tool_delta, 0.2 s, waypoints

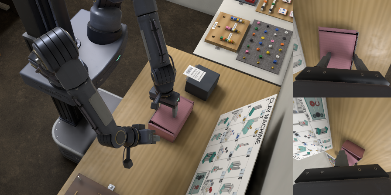R 35 982 488, 63 71 31, -78 59 23, 0. L 80 1041 644, 9 99 -6, -86 11 49, 72. Base. Camera 1896, 0 83 56, 100 0 0

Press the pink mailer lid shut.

R501499500 L499499506488499501501 B500500500
